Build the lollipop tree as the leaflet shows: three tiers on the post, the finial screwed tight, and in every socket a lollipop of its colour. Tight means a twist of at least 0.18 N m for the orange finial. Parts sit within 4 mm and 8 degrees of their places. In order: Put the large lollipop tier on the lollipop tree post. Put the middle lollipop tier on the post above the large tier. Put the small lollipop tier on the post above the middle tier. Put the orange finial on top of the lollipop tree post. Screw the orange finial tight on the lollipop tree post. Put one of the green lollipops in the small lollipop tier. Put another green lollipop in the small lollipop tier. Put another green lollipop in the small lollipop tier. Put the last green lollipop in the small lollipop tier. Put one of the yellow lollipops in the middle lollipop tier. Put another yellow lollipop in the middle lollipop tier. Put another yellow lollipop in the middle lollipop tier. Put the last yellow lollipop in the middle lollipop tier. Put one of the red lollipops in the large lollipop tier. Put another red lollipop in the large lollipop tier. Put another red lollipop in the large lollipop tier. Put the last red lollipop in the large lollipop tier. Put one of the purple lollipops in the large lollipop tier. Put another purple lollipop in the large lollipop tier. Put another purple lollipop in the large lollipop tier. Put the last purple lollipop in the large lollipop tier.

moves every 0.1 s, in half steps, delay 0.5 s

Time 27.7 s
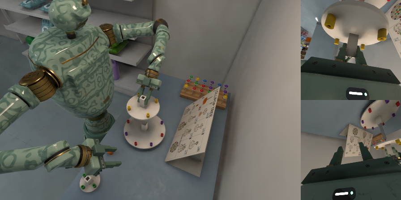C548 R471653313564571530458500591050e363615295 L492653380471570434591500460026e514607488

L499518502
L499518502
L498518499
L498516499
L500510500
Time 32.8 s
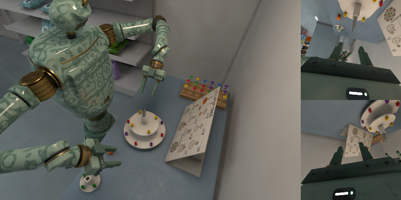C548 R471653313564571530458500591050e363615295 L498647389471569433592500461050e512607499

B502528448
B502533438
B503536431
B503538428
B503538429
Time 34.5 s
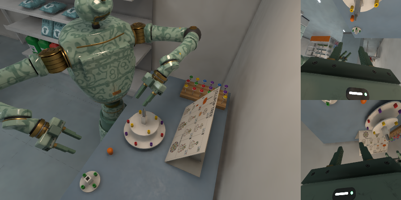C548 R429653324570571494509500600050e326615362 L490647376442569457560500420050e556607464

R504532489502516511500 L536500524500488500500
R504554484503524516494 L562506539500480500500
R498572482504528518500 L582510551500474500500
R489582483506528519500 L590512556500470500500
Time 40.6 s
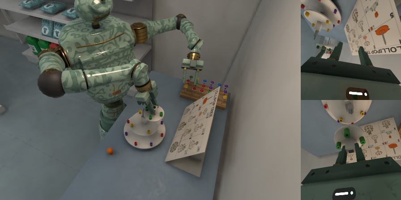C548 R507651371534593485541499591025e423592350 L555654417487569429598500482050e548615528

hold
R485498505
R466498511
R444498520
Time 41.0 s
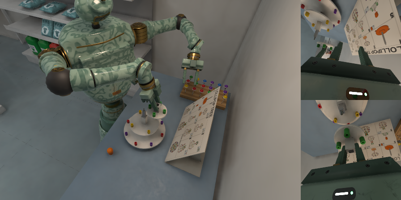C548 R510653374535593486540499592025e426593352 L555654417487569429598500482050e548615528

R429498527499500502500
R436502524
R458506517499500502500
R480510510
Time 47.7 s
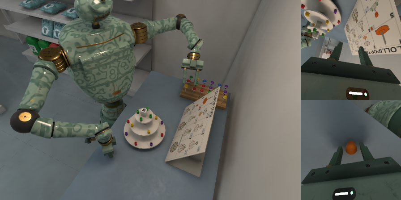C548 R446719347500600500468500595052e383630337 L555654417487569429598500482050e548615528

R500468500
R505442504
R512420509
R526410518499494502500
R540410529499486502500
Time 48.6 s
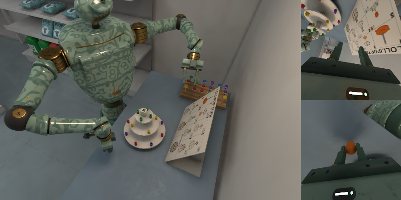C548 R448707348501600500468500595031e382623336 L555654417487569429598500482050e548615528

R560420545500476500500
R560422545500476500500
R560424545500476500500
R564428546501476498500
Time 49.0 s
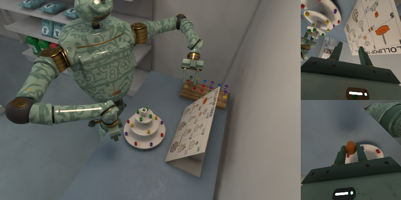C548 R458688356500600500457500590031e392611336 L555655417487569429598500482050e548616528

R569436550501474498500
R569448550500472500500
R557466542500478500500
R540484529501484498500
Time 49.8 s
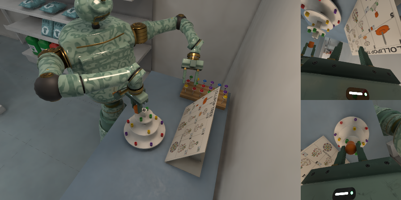C548 R485658375500600500428500570031e421594348 L555654417487569429598500482050e548616528

R498500499
hold
hold
hold
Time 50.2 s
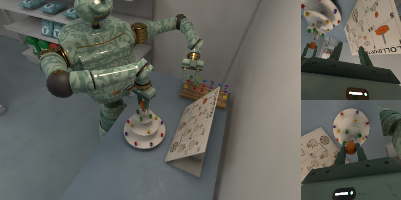C548 R492657380500600500422500562031e426595351 L555654417487569429598500482050e548616528

R499504504499500502500
R497508508499500504500
R500508506
R502506505
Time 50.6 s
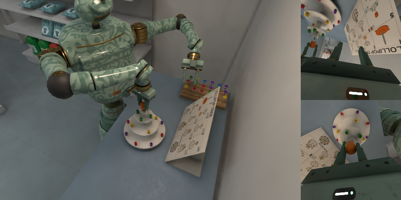C548 R492657380500600500422500563031e426596351 L555654417487569429598500482050e548616528

R503506503
R501508503
R501506503
R501506503
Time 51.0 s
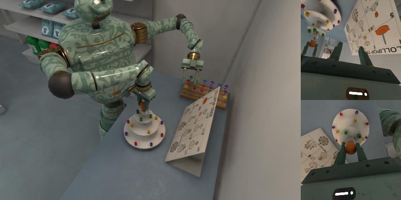C548 R492659381499600499422499563031e427596352 L555654417487569429598500482050e548616528

R500508500
R498506499
hold
hold
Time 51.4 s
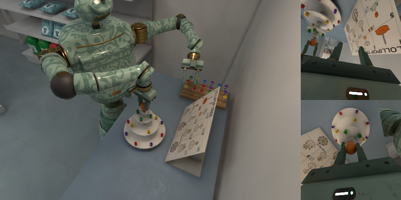C548 R493660381499600499422499563031e428597352 L555654417487569429598500482050e548616528

hold
R500506500500500500490
R500510500500504500500
R497506501500528500500
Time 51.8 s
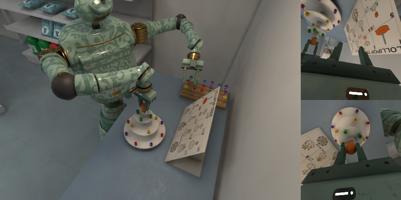C548 R493662381499600499422499563031e428598352 L555654417487569429598500482050e548616528

R497504501499558502500
R499504502499582502500
R500504500500598500500
R500504500500606500500
R500504500499606502500
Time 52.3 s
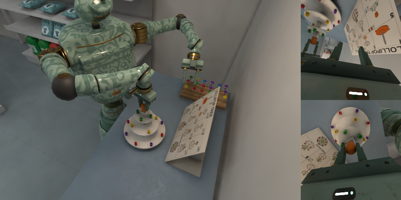C548 R493663382499600499423500563030e429598352 L555654417487569429598500482050e548616528

R500504500501606503500
R500504500500606500500
R500506500500606500500
R500506500500608500500e504474518
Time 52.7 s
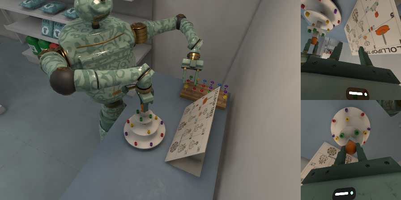C548 R493663381499600500469499595030e429592354 L555654417487569429598500482050e548616528

R500506500499608502500e500484511
R500506500500606500500e503498503
R500506500500606500500
R500506500502604501500e503476520
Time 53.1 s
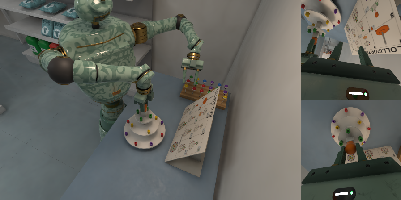C548 R493663381500600501547499588030e429584358 L555654417487569429598500482050e548616528

R500506500499592502500
R500506500499572502500
R500506500500542500500
hold
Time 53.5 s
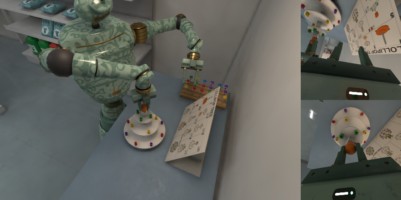C548 R493663381501600501593499537030e429580361 L555654417487569429598500482050e548615528

hold
R498504499500472500516
R497504501500440500500
R497504501502416501500
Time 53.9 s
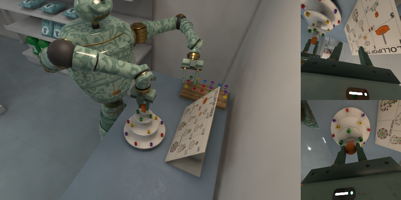C548 R493663381502600501592499461030e430574366 L555654417487569429598500482050e548615528

R500500500500402500500
R500498500500396500500
R499498502500394500500
R500500500501394498500
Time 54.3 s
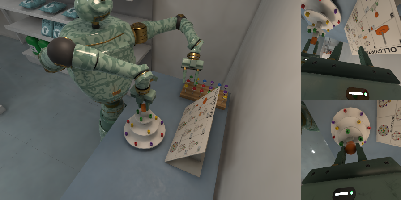C548 R493663381502600501593499463039e430574366 L555654418487569429598500482050e548616528

R500500500500394500500
R500500500500396500500
R499500502500396500500
R499500502500394500500
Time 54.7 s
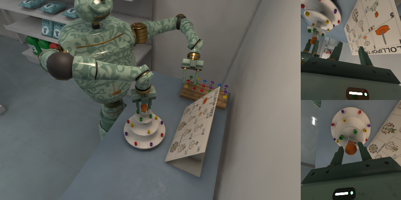C548 R493663381500600502595499533046e429583358 L555654417487569429598500482050e548616528

R499500502500394500500
R498500499501396498500
R500500500501396498500
R499500502500394500500
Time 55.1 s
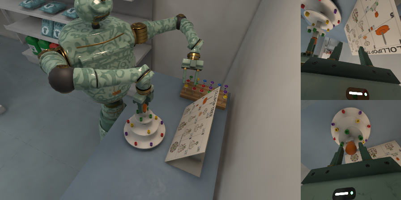C548 R493663381499600501550499586046e428592354 L555654417487569429598500482050e548615528

R499500502498394499500
R499500502498396499500
R500500500500396500500
R500500500500396500500
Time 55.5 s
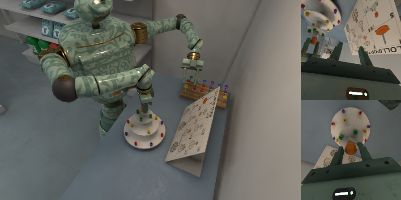C548 R493663381499600501463499593046e428601351 L555654417487569429598500482050e548615528

R500500500500396500500
R497500501501394498500
R497500501501394498500
R500500500500396500500e505546508
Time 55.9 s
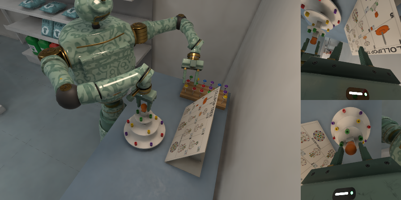C548 R493663381499600499407499538046e429609350 L555654417487569429598500482050e548615528

R500500500500396500500
R499500502501394498500
R499500502499394497500
R498500499498396499500
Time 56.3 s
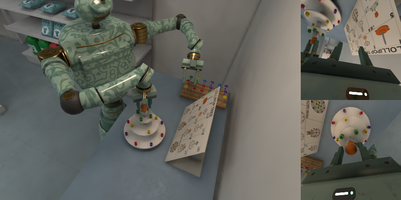C548 R493663381500600499409499460046e429618350 L555654417487569429598500482050e548615528

R500500500500398500500e501510503
R500500500500410500500
R500498500500430500500e497496497
R499500502500460500500
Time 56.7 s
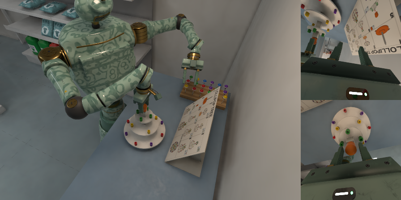C548 R493663381501600499466500406046e430627352 L555654417487569429598500482050e548615528

hold
hold
R498498499500500500460
R498498499500500500460
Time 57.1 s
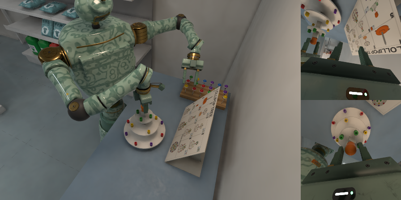C548 R493663381501600500539499408046e430631353 L555655417487569429598500482050e548615528

R500500500501500498465
R500500500
R500500500500506500500
R500500500500530500500
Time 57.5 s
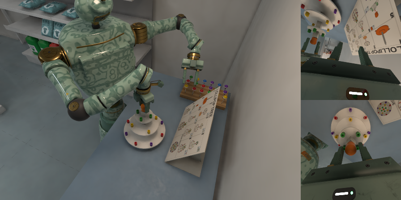C548 R493663381501600500555499417046e430631352 L555654417487569429598500482050e548616528

R500500500500556500500
R500500500499580502500
R500500500499598502500
R500500500499604502500
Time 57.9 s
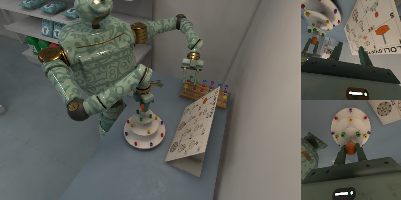C548 R493663381502600500555499417030e430631352 L555654417487569429598500482050e548616528

R498500499499602502500
R499500502499602502500e499464497
R499500502499604502500
R499500502501604503500
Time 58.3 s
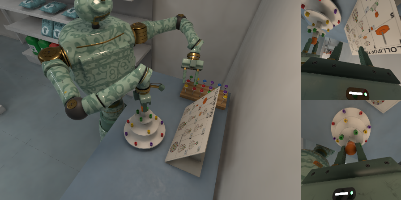C548 R493663381502600500519499402030e429626351 L555654417487569429598500482050e548615528

R499500502501604503500
R499500502499604502500
R499500502501604503500
R499500502501604503500
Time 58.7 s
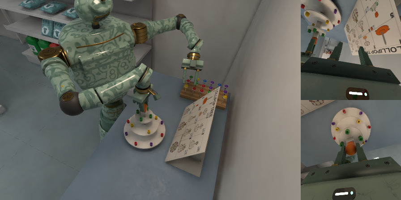C548 R493663381501600498444499417030e428617350 L555654417487569429598500482050e548615528

R499500502501604503500
R499500502501602503500
R499500502501602503500
R499500502501604503500
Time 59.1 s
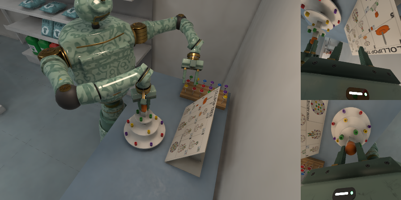C548 R493663381500600498404500473030e428608350 L555654417487569429598500482050e548615528

R499500502501604503500
R500500500501604503500
R500500500501604503500
R500500500502604501500
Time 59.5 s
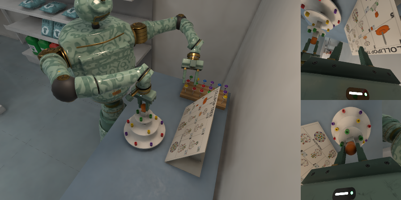C548 R493663381500600499418500558030e428599352 L555654417487569429598500482050e548615528

R500500500502604501500
R498500499502604501500 L500500500
R498500499502602501500e500472517
R498500499502604501500e498482510
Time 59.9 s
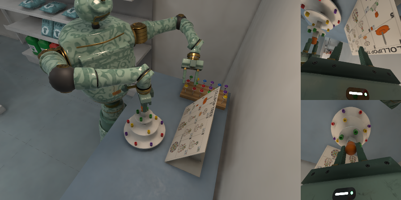C548 R493663381499600500484500599030e429590355 L555654417487569429598500482050e548615528

R498500499500604500500e497496501
R498500499500604500500e496498499
R498500499500604500500
R498500499500602500500
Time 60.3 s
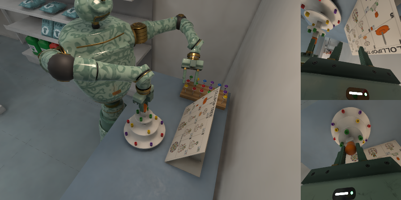C548 R493663381500600501559500581030e429582360 L555654417487569429598500482050e548615528

R496500499500600500500
R496500499500588500500
R496500499500570500500
R496500499500540500500
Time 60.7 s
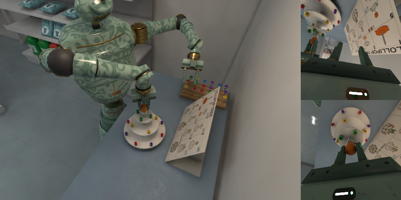C548 R493663382501600501599499514030e429579361 L555655417487569429598500482050e548616528

hold
hold
R496500499500470500516
R496500499500440500500
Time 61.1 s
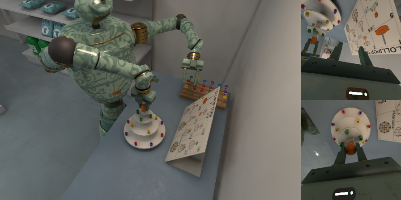C548 R493663382502600501583499444030e431572368 L555655418487569429598500482050e548616528

R497498501500416500500
R500498500500402500500
R502500501500396500500
R500500500500396500500
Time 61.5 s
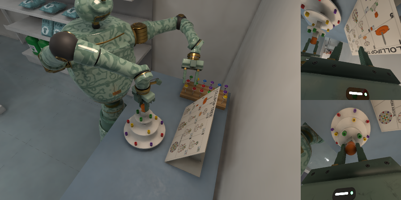C548 R493663382502600500571499430030e431571370 L555655417487569429598500482050e548616528

R500498500500396500500
R500500500500396500500
R499500502500396500500e499538480
R499500502500398500500
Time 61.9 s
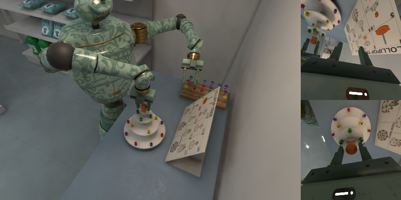C548 R492663381501600501598499481046e429577363 L555654417487569429598500482050e548616528

R500500500500398500500
R500500500500396500500
R500500500501396498500
R499500502500396500500
